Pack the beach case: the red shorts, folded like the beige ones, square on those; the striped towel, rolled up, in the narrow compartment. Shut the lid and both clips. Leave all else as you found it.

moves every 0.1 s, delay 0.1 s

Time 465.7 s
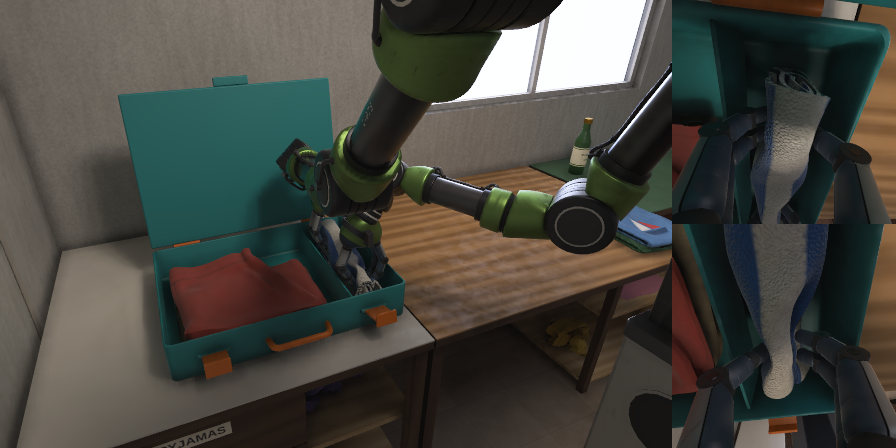C527 R509636455504600502592496540024t500479646i512520647m488520646e597579415 L492636497503600502592497539023t500521646i512481647m488481647e502560410

Rt500500499m500500501 Li500500499m500500499
Rt500499500i500501500m500501501 Lt500501500i500498500m500498500
Rt500498500i500502499m500502500 Lt500502500i500497500m500496500
Lt500502500
Rt500499500
Rt500497500i500503500m500502500 L502499499t500503500i500497500m500497500
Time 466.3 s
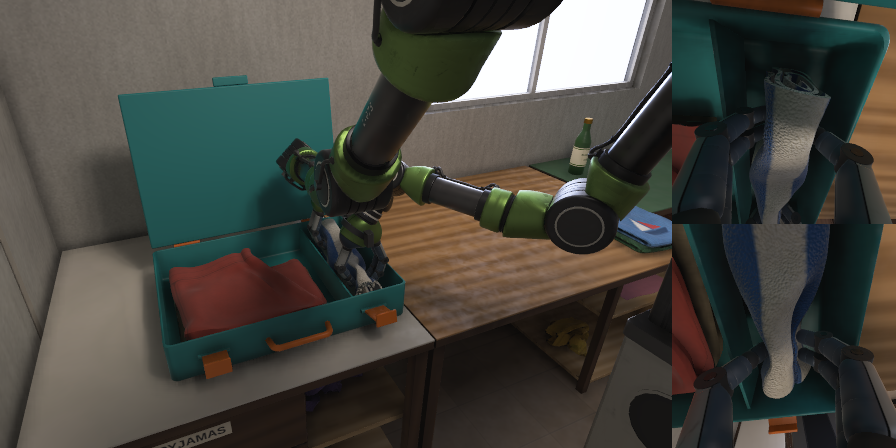C527 R509636455504600502592496540028t500477646i512522646m488522647e597579415 L492636497503600502592497539028t500523646i512478647m488478647e502560410

R501498499t500498500m500502500 L502498500m500498500
Rt500497500i500503500m500503500 Lt500503500i500497500m500497500
R501497499m500503500 L502497500i500498500
R501497499t500497500i500504500m500504500 L501497499t500503500i500497500m500497500
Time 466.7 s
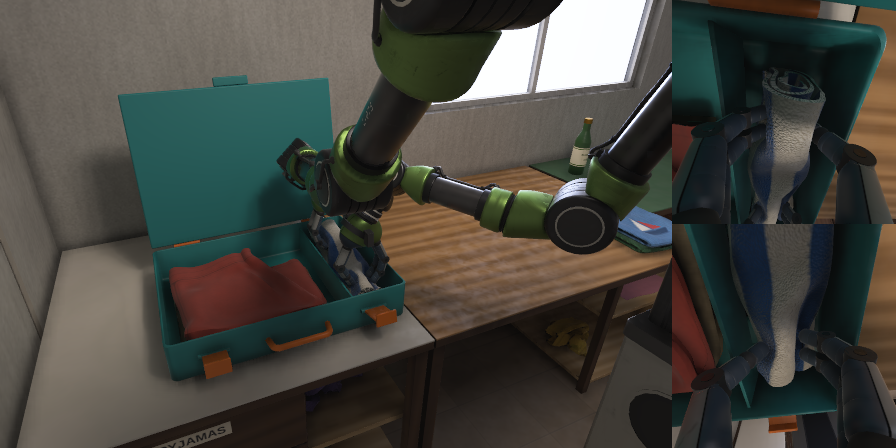C527 R509635455504600502592496539035t500473646i512525646m488525647e597579415 L492635497503600502592497539035t500527646i512475647m488475647e503560410

R501496499 L501496499i500497500m500497500
R501496499t500497500i500504500m500503500 L501496498t500503500i500497500m500497500
R500496500t500497500m500503500 L501495499t500503500i500497500m500497500
R500495500t500496500i500503500m500503500 L501495499t500503500i500497500m500497500
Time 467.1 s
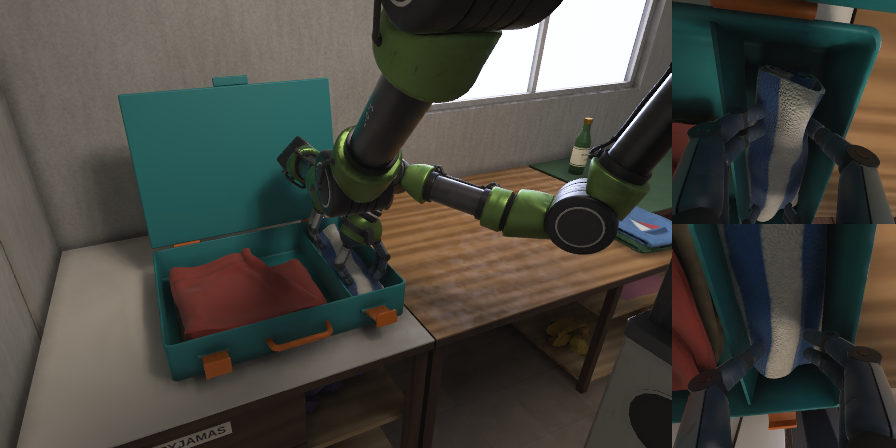C527 R509634455504600502592496540042t500470646i512529647m488529647e597579415 L493634497503600501592497539042t500530646i512471647m488471647e503561409

R500495500i500503500m500503500 L500494499t500503500i500497500m500497500
R501494499t500497500i500503500m500504500 L500494499t500503500i500497500m500497500
R500494499t500497500i500503500 L500493499t500503500i500496500m500496500
R500494499t500496500i500504500m500504500 L501493499t500503500
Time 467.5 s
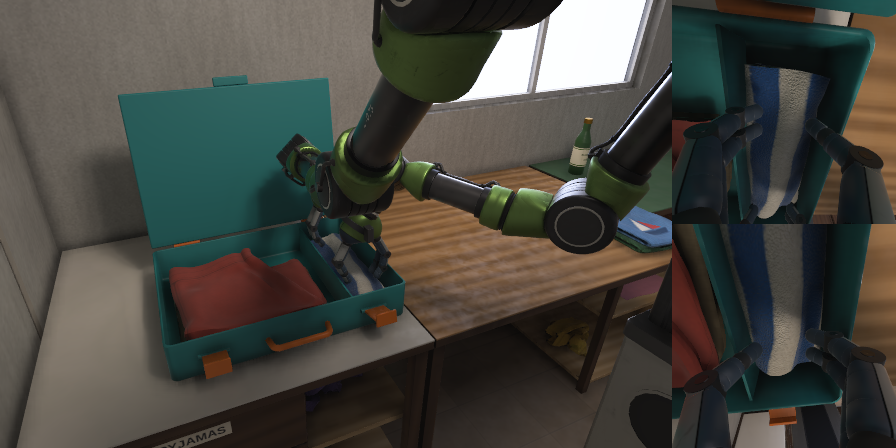C527 R509633455504600502592496539048t500467646i512532647m488532647e596579415 L492633497503600502592497539048t500533646i512468647m488468647e503561409

R500494499t500496500i500504500 L501493499t500504500i500496500m500496500
R500494499i500504500m500504500 L500494499
R500494499t500497500i500503500 L500494499t500504500i500496500m500496500
R500494499t500496500i500504500m500504500 L500494498i500496500m500496500
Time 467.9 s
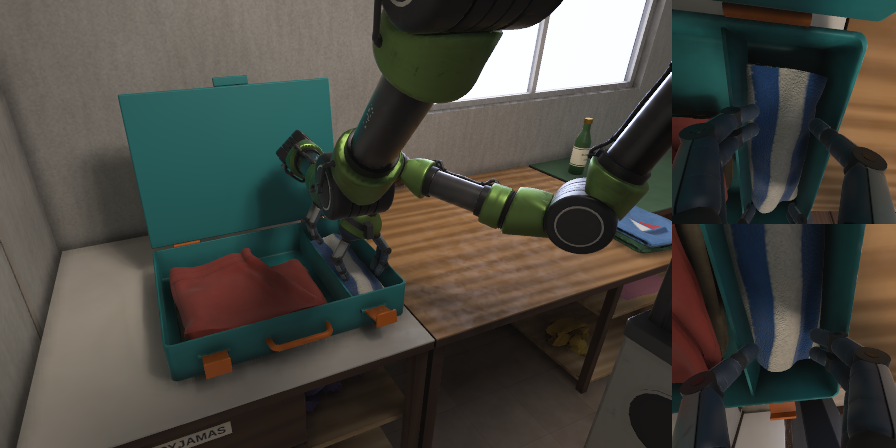C527 R509631455504600502592496540056t500463646i512536646m488536647e596579415 L492631497503600502592497539055t500537646i512464647m488464647e503561409

R501494499m500504500 L501494498t500504500i500496500m500496500
R501494499t500496500i500504500m500504500 L501494499i500496500m500496500
R501494499t500497500i500504500m500504500 L501494499t500504500i500496500m500496500
R500494499t500496500i500504500m500504500 L500493499t500504500i500496500m500496500
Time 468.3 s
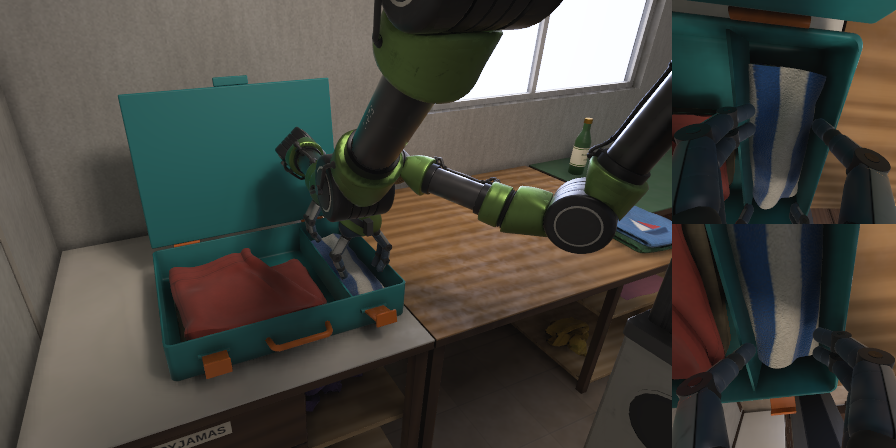C527 R509629455504600502592496539064t500459646i512540646m488540647e596579415 L492629497503600502592497539064t500541646i512460647m488460647e503562408

R500493499i500503500 L500493499i500497500m500497500
R500492499t500496500i500504500m500504500 L500492499t500504500i500496500m500496500
R500491499 L500492499
R500490499t500496500i500504500m500504500 L500490498t500504500i500496500m500496500
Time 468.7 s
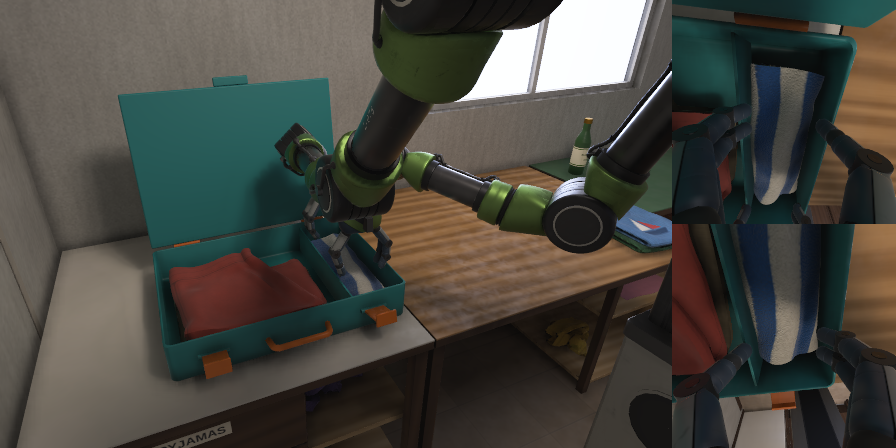C527 R508627455504600502592496540073t500454646i512544647m488544647e596579415 L492627497503600502592497539072t500545646i512456647m488456647e503562408

R501488499 L500488499
R501486499 L501485499
R501483499 L501482499
R500481499 L501480499
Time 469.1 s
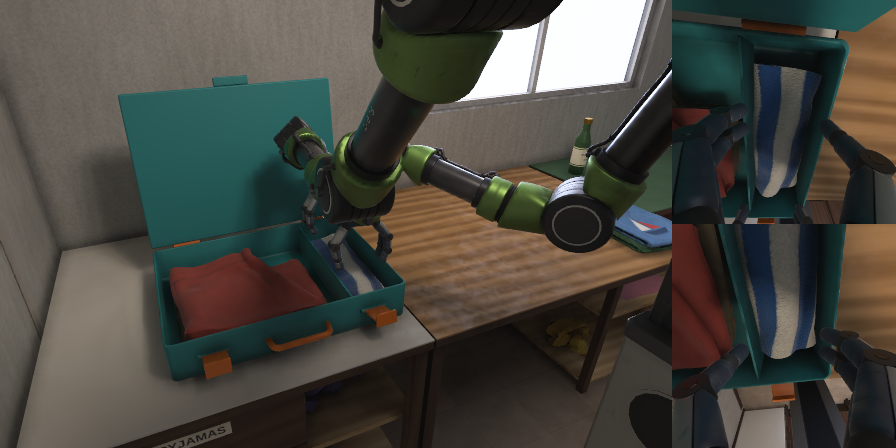C527 R508622455503600502592496539078t500452646i512547647m488547647e595578415 L492622497503600502592497539078t500548646i512453647m488453647e503562408

R501479499 L501479499
R501479499t500499500i500501500m500501500 L501479499t500501500i500499500m500499500
R501479500 L501479499
R501480500 L501479499
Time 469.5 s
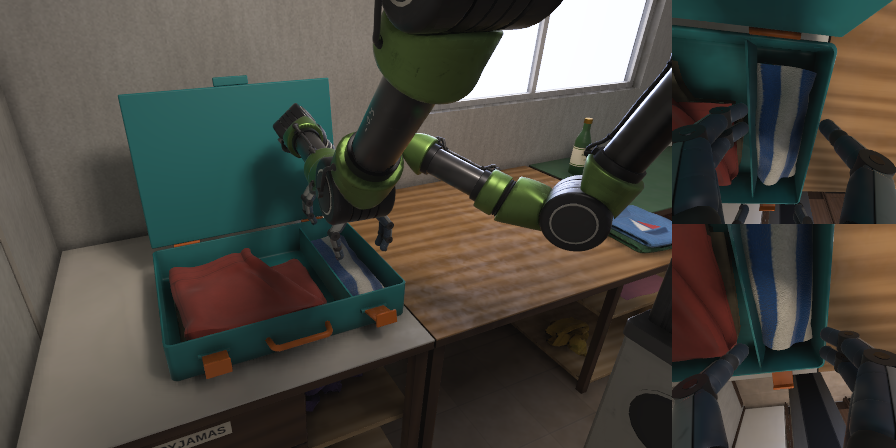C527 R508615455503600502592496539079t500451646i512548647m488548647e595578416 L492615497503600502592497539079t500549646i512453647m488453647e503562407

R501482500 L501482500
R501486499 L501486500
L501492499
R501496499 L501496499
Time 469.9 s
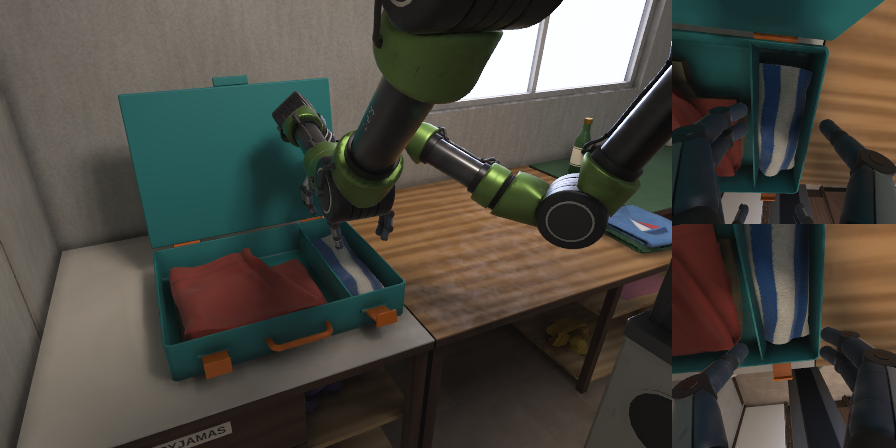C527 R508610455503600502592496539080t500451646i512548647m488548647e593577417 L492610497503600502592497539080t500549646i512452647m488452647e503562408

hold
hold
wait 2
R500500499 L501497499
Re500496501 L501495499e499494502
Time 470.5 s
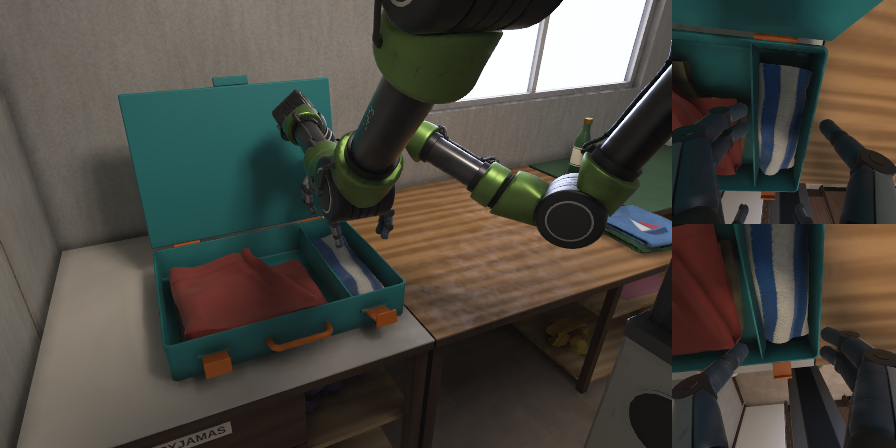C527 R508609455504600502592496539080t500451646i512548647m488548647e593577417 L492609497503600502592497539080t500549646i512452647m488452647e503562408

Re501492500 L501491499e499490502
R501500499e502489500 L501488499e499486502
Re503486499 L501485499e499484502
Re503484499 L501483499e499481502
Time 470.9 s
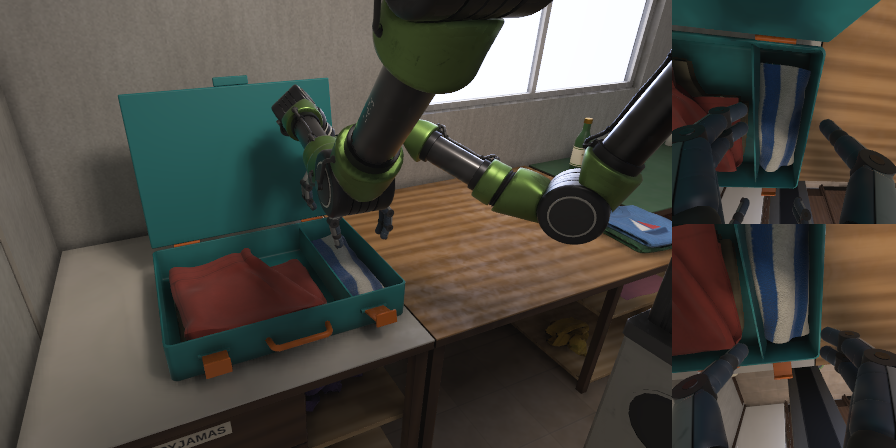C527 R508609455504600502592496539080t500451646i512548647m488548647e593575417 L492606497503600502592497539080t500549646i512452647m488452647e503560408

R501500500e503481499 L501480499e499478502
Re503479499 L501478499e499476502
Re503477499 L500475499e499474502
R501500499e503476499 L501474499e499473502
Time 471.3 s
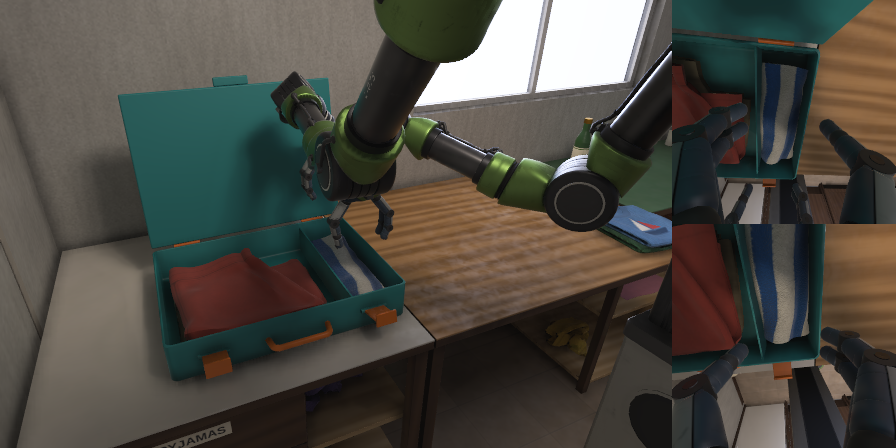C527 R508609455504600502592496539080t500451646i512548647m488548647e595569416 L492599497503600502592497539080t500549646i512452647m488452647e503553408

Re502475499 L501473499e499472502
Re502475500 L501473499e499472502
Re501475500 L501473499e499472502
Re500475500 L501473499e499473502
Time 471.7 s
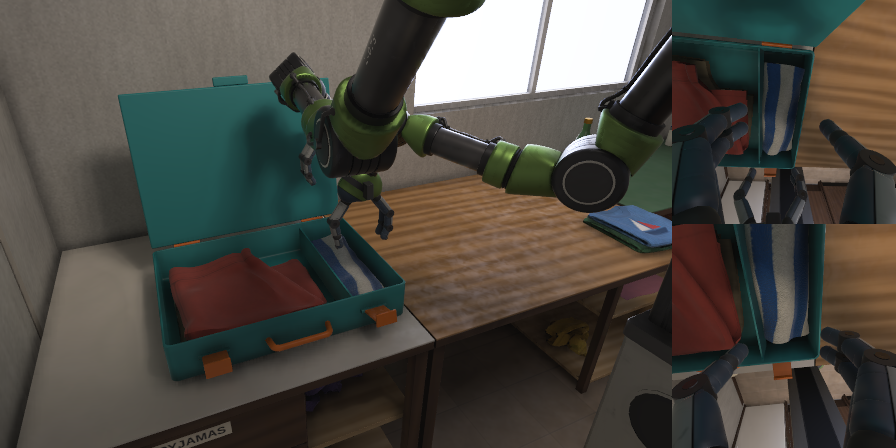C527 R508610455504600502592496539080t500451646i512548647m488548647e596561415 L492590497503600502592497539080t500549646i512452647m488452647e503544408

Re500475501 L501474499e499473502
R501499499e499475501 L501476499e499474502
Re499477501 L501478499e499476502
Re498480502 L501481499e499479502
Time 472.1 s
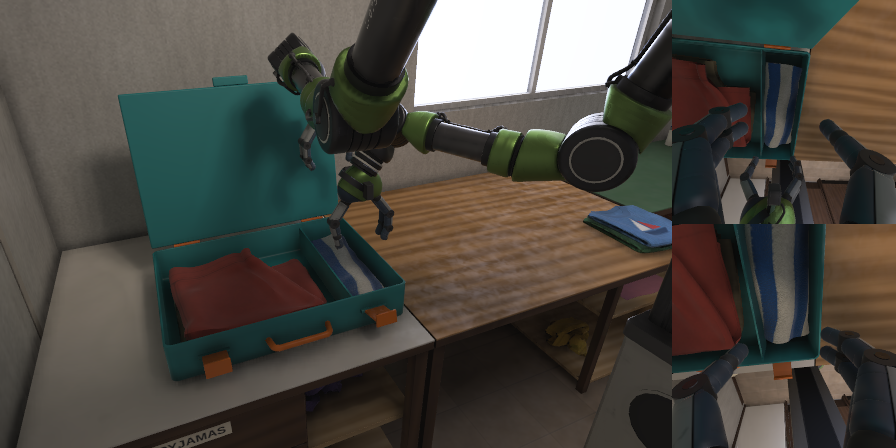C527 R508610455504600502592496540080t500451646i512548647m488548647e596552415 L492581497503600502592497539080t500549646i512452647m488452647e503535408

Re498483502 L501483499e499482502
R501498500e498486502 L501486499e499485502
Re498489502 L501489499e499488502
L501493499
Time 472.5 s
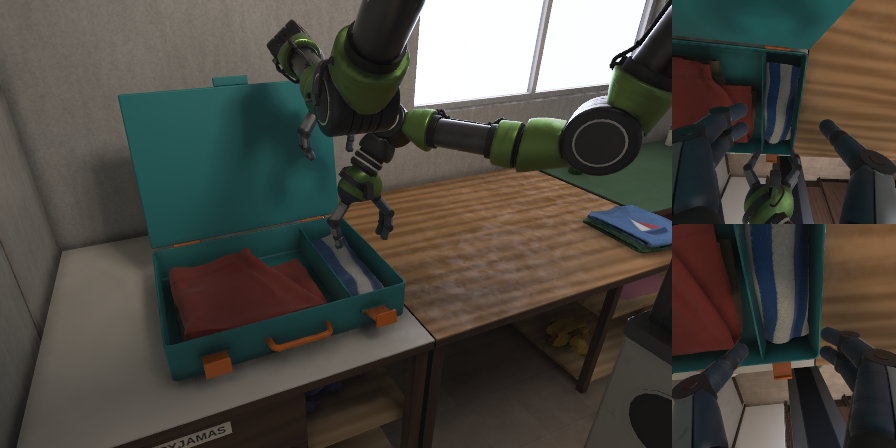C527 R508610455504600502592496540080t500451646i512548647m488548647e596545415 L492576497503600502592497539080t500549646i512452647m488452647e503529408

hold
hold
R502498498500499500500 L499497498501501501500t500501500i500499500m500499500
R504498496502497500500t500501500i500499500 L498495498502503502500
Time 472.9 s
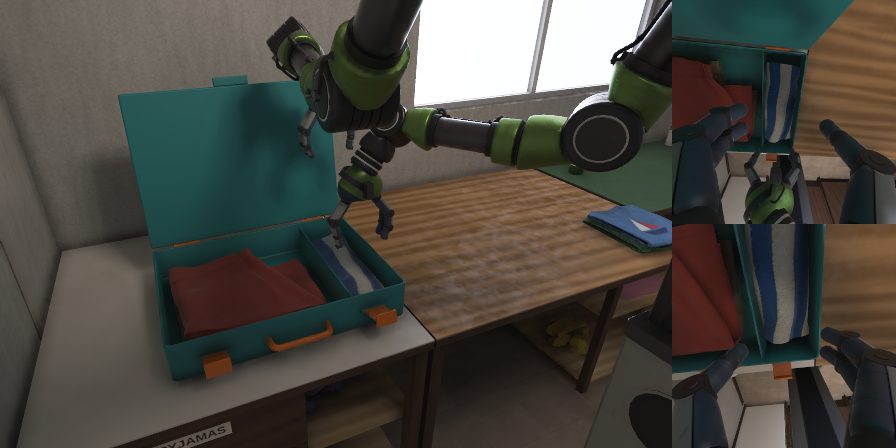C527 R508609455504600502592496540080t500451646i512548647m488548647e596544415 L492575497503600502592497539080t500549646i512452647m488452647e503528408

R506498495503494499500i500500501 L495492498504505505500
R508498493505491499500t500500499i500499500 L493489498506506507500i500499500m500499500
R509497493506489498500t500504500i500497500m500497500 L491487497508508509500
R512498491508487498500t500501500i500499500m500498500 L489485496509510510500t500501500i500499500m500499500
